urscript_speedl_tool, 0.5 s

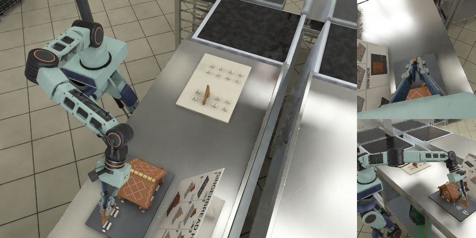R -247 958 301, -24 82 -53, -91 0 42, 7. Base. Camera 1092, 0 82 57, 100 0 0

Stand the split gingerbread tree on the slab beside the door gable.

speedl(in_tool([-0.032, 0.001, 0.051, 0.00, 0.00, -0.01]), a=5)
rq_move(255)
set_base([0.000, 0.000, 0.000])
